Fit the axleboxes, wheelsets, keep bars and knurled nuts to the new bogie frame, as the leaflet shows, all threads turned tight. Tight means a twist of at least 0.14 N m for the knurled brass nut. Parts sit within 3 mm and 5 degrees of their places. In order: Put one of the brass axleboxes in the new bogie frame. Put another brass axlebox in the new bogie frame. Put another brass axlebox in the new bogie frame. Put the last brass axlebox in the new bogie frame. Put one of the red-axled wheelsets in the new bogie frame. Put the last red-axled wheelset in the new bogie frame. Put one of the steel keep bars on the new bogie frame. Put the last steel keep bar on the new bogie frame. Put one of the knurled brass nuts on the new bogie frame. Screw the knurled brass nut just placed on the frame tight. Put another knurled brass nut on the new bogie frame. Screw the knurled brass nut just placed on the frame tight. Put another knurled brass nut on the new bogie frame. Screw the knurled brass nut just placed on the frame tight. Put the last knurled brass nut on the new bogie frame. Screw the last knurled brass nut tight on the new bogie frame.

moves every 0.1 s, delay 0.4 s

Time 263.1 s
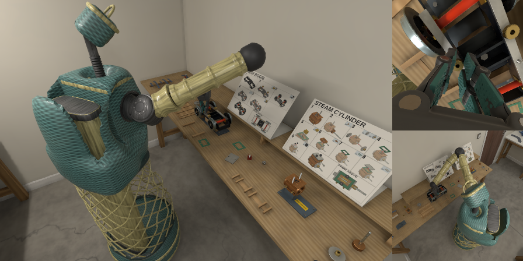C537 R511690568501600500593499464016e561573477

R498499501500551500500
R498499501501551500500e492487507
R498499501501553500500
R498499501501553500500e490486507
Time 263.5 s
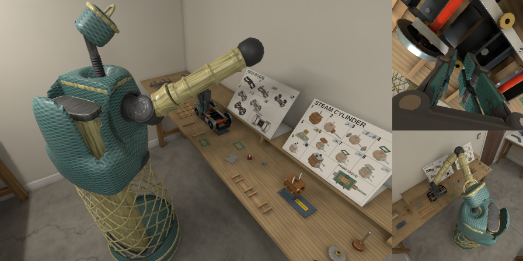C537 R511690568500600500572500431016e556565480

R498499501501552500500
R498498500501552500500e487483508
R498498500501552500500e486483510
R498498500500553500500e485481511
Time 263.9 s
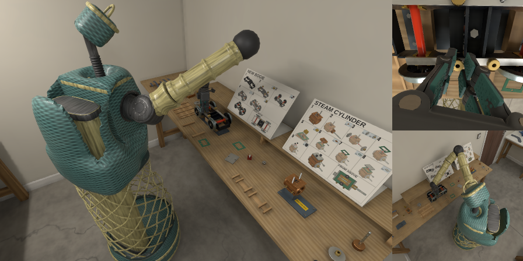C537 R511691568500600500502500400016e552559483

R498498500500554500500e482480513
R498498500500555499500e479478515
R498498500500554499500
R498498500501554500500e474476518
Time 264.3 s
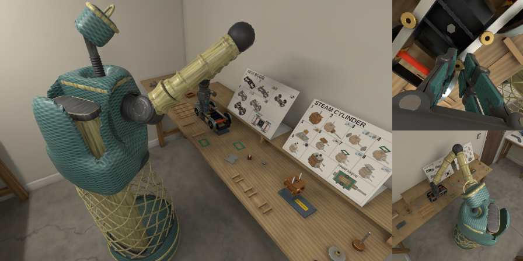C537 R511691568500600500430500428016e546551487

R499498500501555500500e472476519
R499497500500555499500e469476521
R499497500500555499500
R499497500500554499500
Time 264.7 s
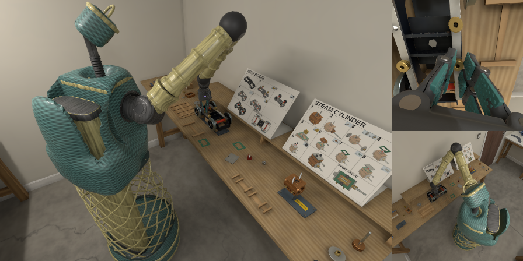C537 R511691568500600500400500504016e536542494

R499497501500553499500e463479525
R499497501501554499500
R499496501501554499500
R498496501500554499500e464487522
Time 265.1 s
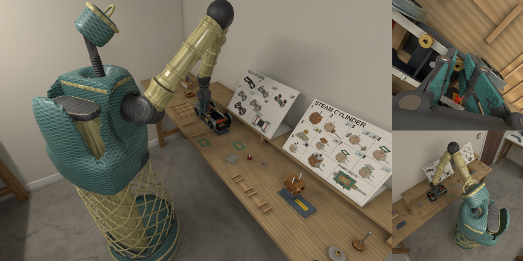C537 R511691568500600500436500577016e522532504

R498496501500554499500
R498496501501554500500
R498496501501553500500
R498496501501545499500e474494515
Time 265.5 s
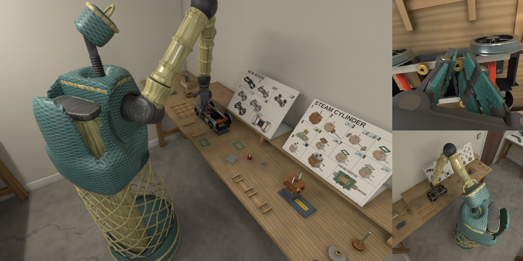C537 R511691568500600500514500599016e506525515

R498496501500524499500
hold
hold
R498493501501499500510
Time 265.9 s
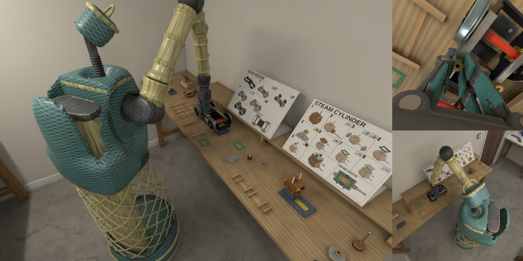C537 R511691568499600500582500557016e494523523

R498491501501495500508
R498491500500476500500
R499497499499456500500
R502501499499447501500e533507478
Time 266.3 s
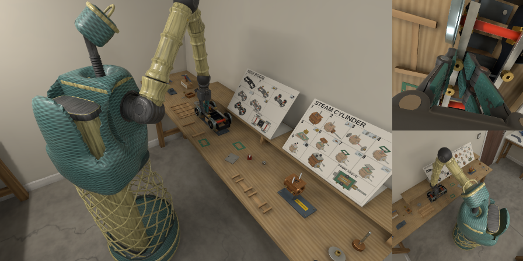C537 R511691568500600500589500546016e492522524

R501502500499446501500e537509475
R500501500499446500500
R499500500499446500500e536512476
R499500500500446500500
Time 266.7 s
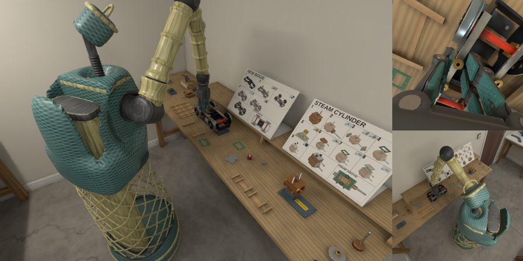C537 R510689568500600500559500580024e500523516

R500500500500446500500e539518474
R500500500499446500500
R500500500499446500500e537523475
R499500500499446500500
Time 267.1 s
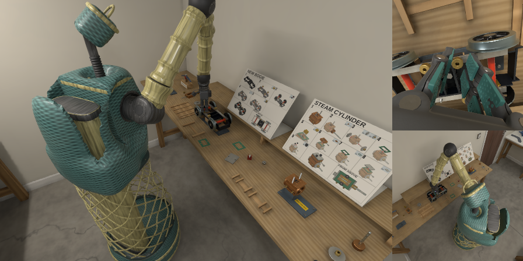C537 R510689568500600500480500598024e516528506

R499500500499447500500e532525478
R499500500499447501500
R500501500499446501500e527525481
R499500500500447500500
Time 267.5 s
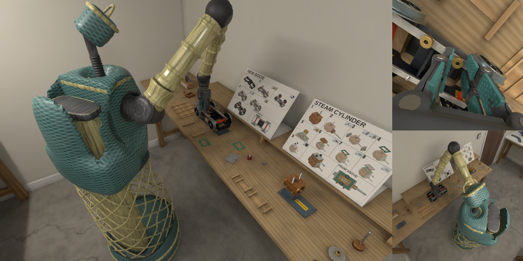C537 R511689568500600500414500550024e532538495

R499500500500449500500e519521486
R499500501499449500500
R499500501499448500500e516520489
R499500500500448501500
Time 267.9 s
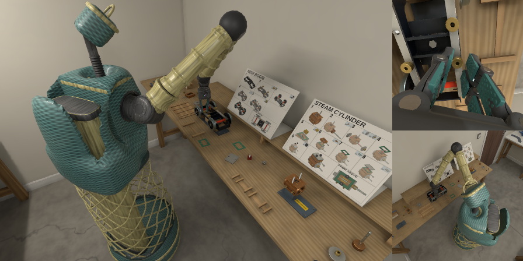C537 R511689568500600500405500470024e544548487

R500500499500449501500e512517490
R500500500500449500500e511516493
R499500500499448500500e511516494
R499500500499448500500
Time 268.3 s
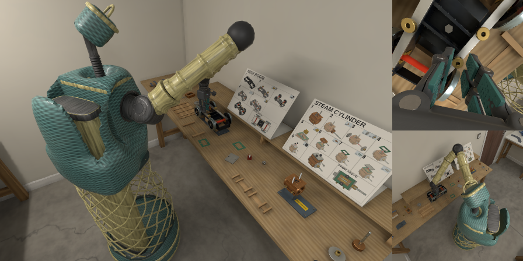C537 R511689568500600500455500411024e551557482

R499500501500449500500e508514494
R499500500500448500500
R499499500499448500500e509515493
R500501500499458500500e511520493
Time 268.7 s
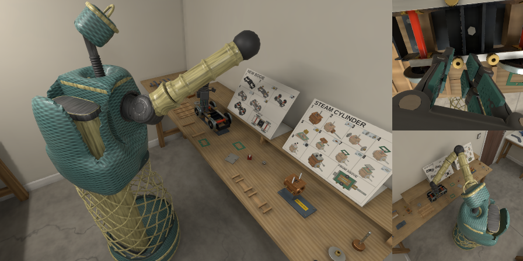C537 R511689568500600500532500405024e556563479

R500506500500480501500
R500506500500495501500
hold
R498500501
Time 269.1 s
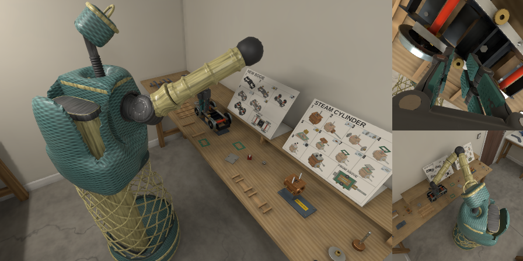C537 R511688568501600500589499455024e560571476

hold
hold
R500500500500500500476
hold
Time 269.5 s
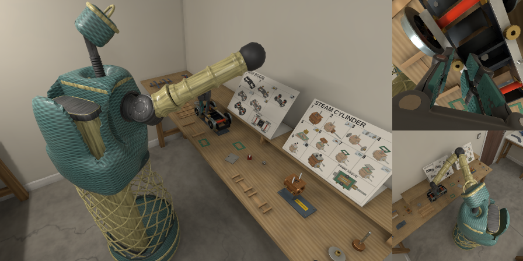C537 R511690568500600500593500464024e560572477

hold
R498499501
R498499501500510500500e493487506
R498499501501531499500e486475511
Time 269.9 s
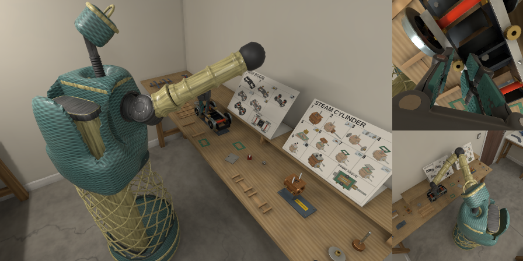C537 R511691568500600500593500464019e560572477

R498499501501546499500
R498499501501551500500
R498499501501552500500e491485507
R498499501501552500500
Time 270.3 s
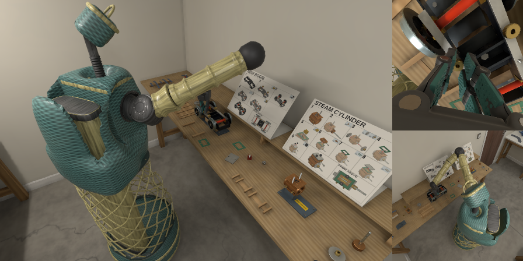C537 R511691568500600500588500452016e557567479

R498499501501553500500e490485508
R498499501501552499500
R498499501501552499500e487483509
R498499501501553500500
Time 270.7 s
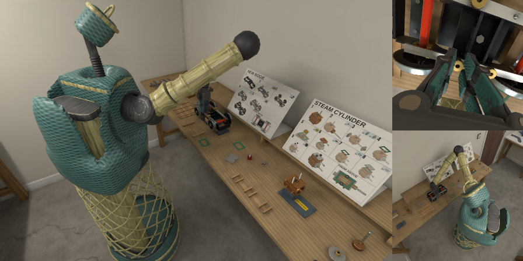C537 R511691568500600500530500405016e553560483

R498499501501552500500
R498499501501553500500e481479514
R499499500500554500500e481480514
R499499500500555499500e477478516
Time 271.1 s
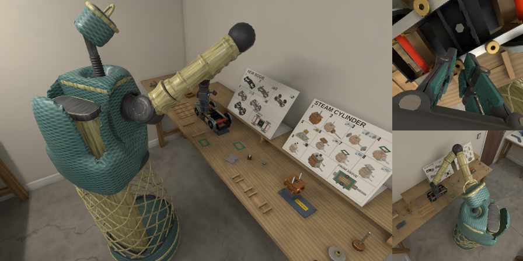C537 R511691568500600500452500412016e547553486

R499498500500555499500
R499498501501554499500
R499498501501554499500e467475523
R499498501500554499500
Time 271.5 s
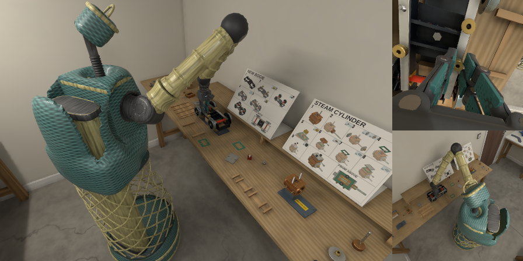C537 R511691568500600500403500475016e539544493

R499498500500554500500
R499498500500554499500e462480525
R499498500500554499500
R499498500501554499500
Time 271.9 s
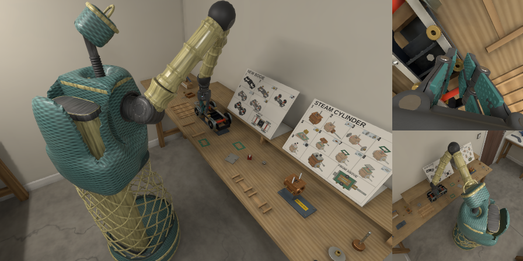C537 R511691568500600500417500555016e524533503

R498497501501554499500e463487524
R498497501500554499500
R499497500500554500500
R498497501501554500500e470494518
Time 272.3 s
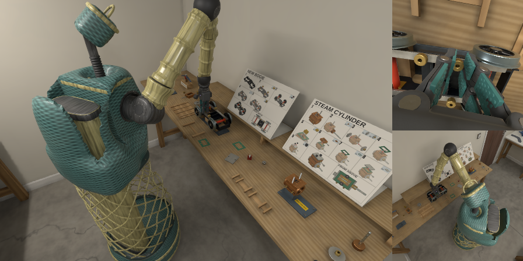C537 R511691568499600500485500599016e508526513

R498497501500551499500
R498497501500533499500
hold
R498497501500501500500
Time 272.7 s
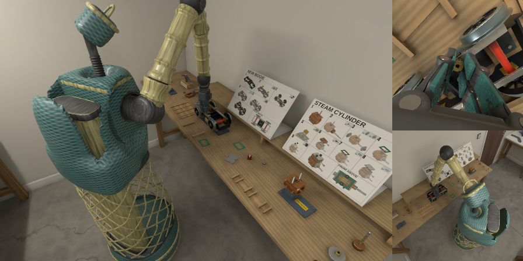C537 R511692568499600500564500577016e495523522

hold
R498497501500499500510
R498494501500499500508e503497492
R499490501500496500500e503495488
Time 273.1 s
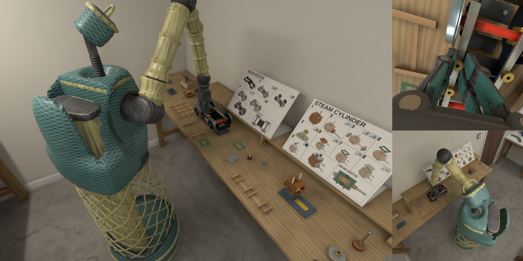C537 R511692568500600500589500546016e489523526

R500493499500478500500
R500498499500457501500
R501501500499448501500
R501501500499446500500e532506480
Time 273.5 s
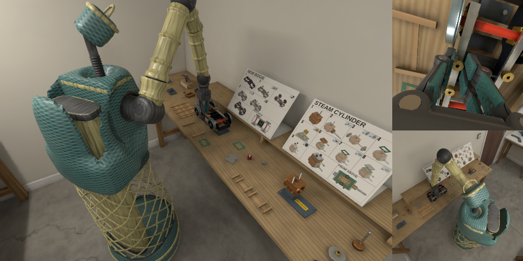C537 R510690568500600500589500546024e490522524

R499500500499446500500
R499499500500446500500e535510476
R500500500500446500500
R500501500499447500500e537516475
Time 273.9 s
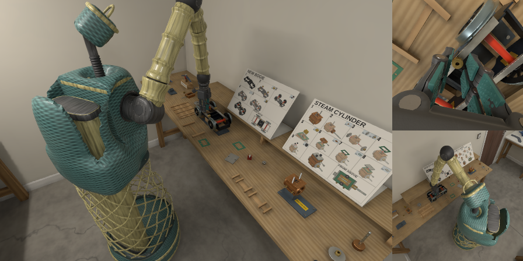C537 R511689568500600500543500590024e501523516

R500501500499447500500
R500500500499446500500e538521474
R499499500499446500500
R499500500499446500500e534524477
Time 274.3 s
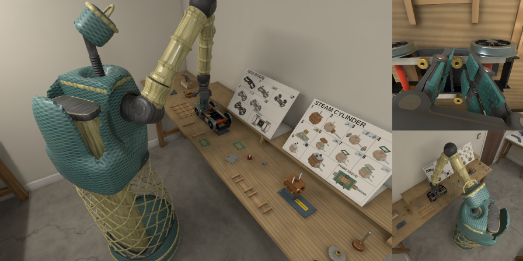C537 R511689568500600500462500592024e517528506

R499501500499446501500
R499501500499446501500
R500500500500446500500e525523482
R499500500500446500500
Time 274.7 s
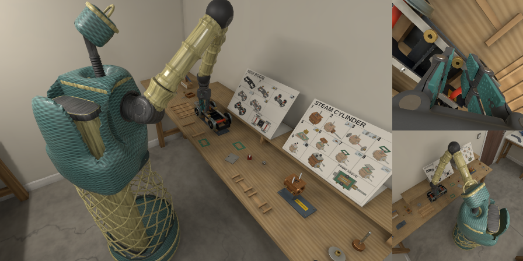C537 R511689568501600500406501534024e533538495

R499500500499447500500e520522486
R499500501499448500500
R499500501500449501500e515520488
R499500500500449501500
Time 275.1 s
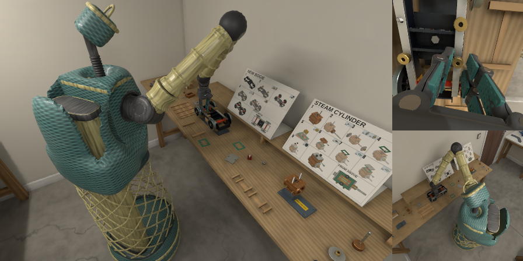C537 R511689568500600500412500453024e544549487

R499500499499448500500e513518491
R499499500499448500500
R500500501500449500500e510515493
R500500501500449500500
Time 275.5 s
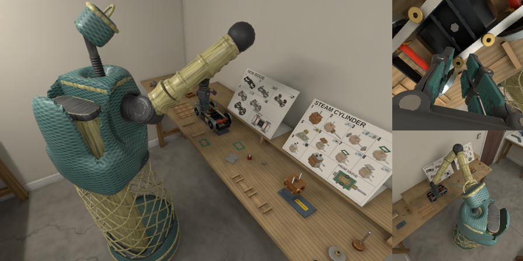C537 R511689568500600500473500404024e551557482

R499500500499448500500e509515494
R499500500499449500500
R499502500500459501500
R499505500500479501500
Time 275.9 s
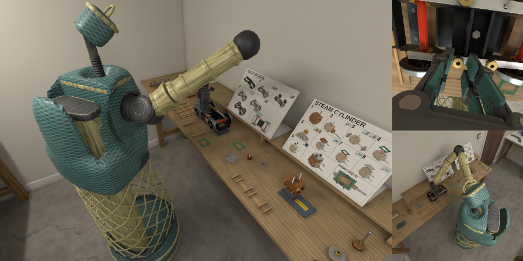C537 R511689568500600500550500413024e556564479

R499506500
hold
R500500500500500499500
hold
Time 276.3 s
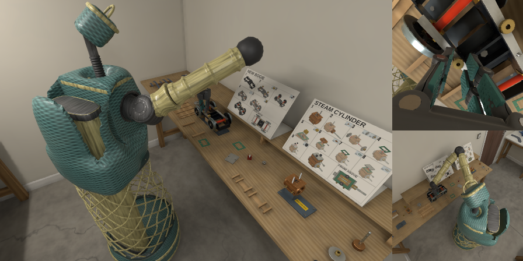C537 R511689568500600500593500463024e558568478

R499500500
R499500500500500500476
hold
hold
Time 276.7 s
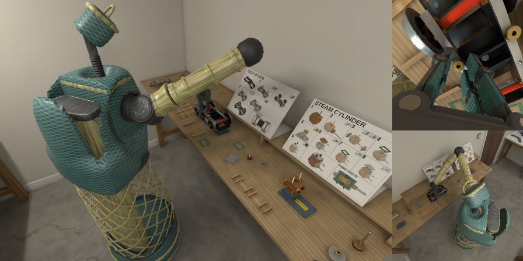C537 R511691568500600500593500464024e558568479

R498499501
R498499501500510500500e501501501
R498500501500531500500
R498500501501547500500e495491505
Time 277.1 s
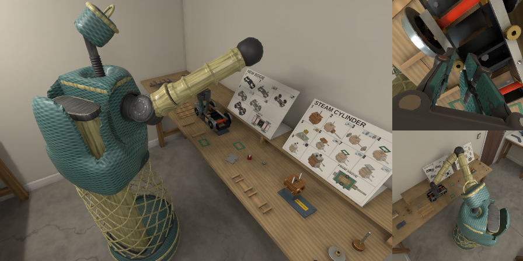C537 R511691568501600500593500464016e558568479

R498500501501551500500
R498500501501552500500e492488505
R498499501501553500500
R498499501501553500500e491486507
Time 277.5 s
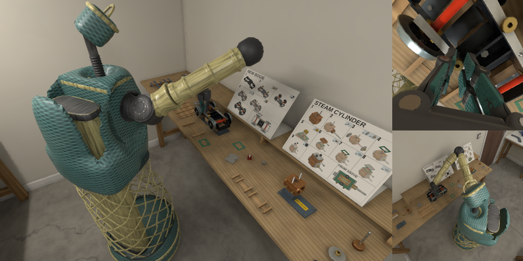C537 R511691568500600500578499437016e557566480

R498499501501552500500
R498499501501552499500e489485509
R498499501501552499500
R499499501501552500500
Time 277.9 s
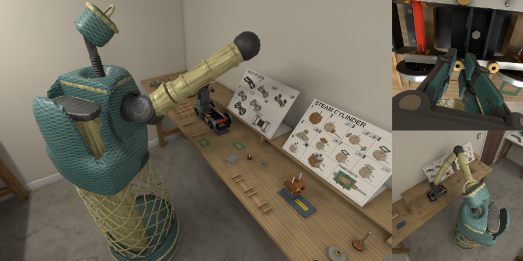C537 R511691568500600500510500400016e553560482

R499499501501553500500e485482510
R499499501501553500500
R499499501501553500500e480479514
R499499501500553499500e477477517
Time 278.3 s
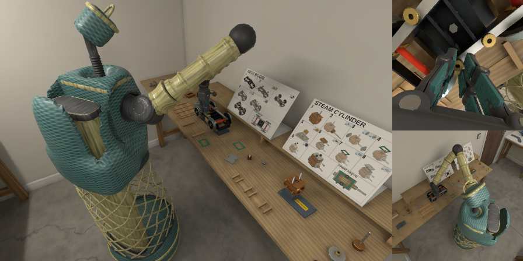C537 R511691568500600500436500423016e548553487

R499499501500554499500
R499499501501555499500e471475520
R499499500501555499500
R499499500500554500500
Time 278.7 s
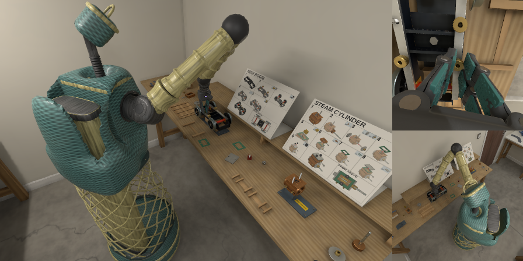C537 R511691568500600500400500493016e539544492

R499498501500554500500e464478525
R499498501500554499500e463480525
R499498501500554499500
R499498501500553499500e462484525
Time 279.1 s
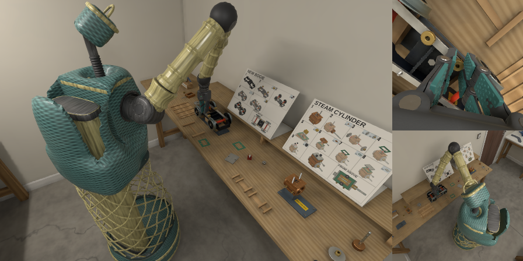C537 R511691568500600500429499570016e526534502

R499498501500554499500
R499498501501554499500e464489523
R499498501501553499500
R499498501500552499500
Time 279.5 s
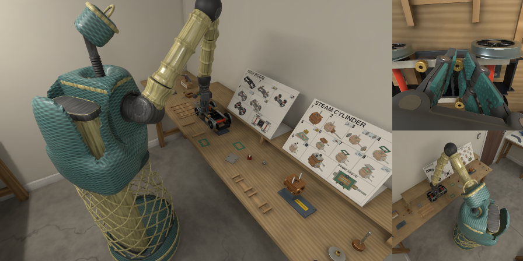C537 R511692568499600500504500600016e510527513

R499498501500535499500e480496512
R499498501500514499500
R499498501
hold
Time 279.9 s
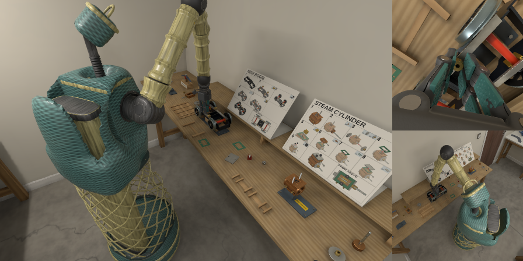C537 R511692568500600500576500565016e496523522

R499497501501498500510
R499494501501499500508
R499491500500498500500
R499494499499480500500
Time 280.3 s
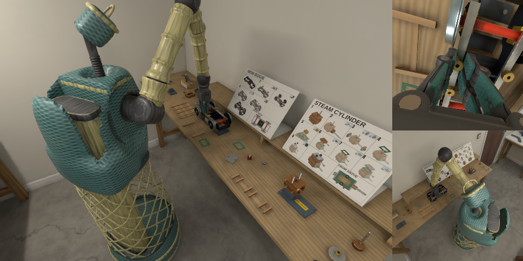C537 R511692568500600500589500545016e494523524

R500498500499458500500
R500500500499448501500e531506479
R500500500499446501500e536509476
R500500500500446500500
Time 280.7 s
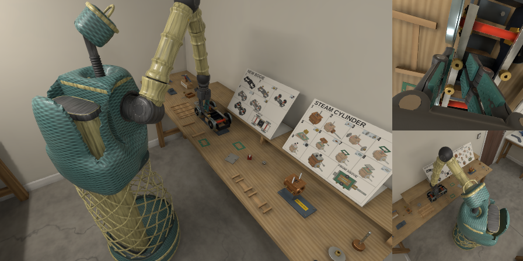C537 R510689568501600500587500550024e495522520

R500500500500446500500e537513476
R499500500499446500500
R500501500499446500500e539519474
R500501500499446500500
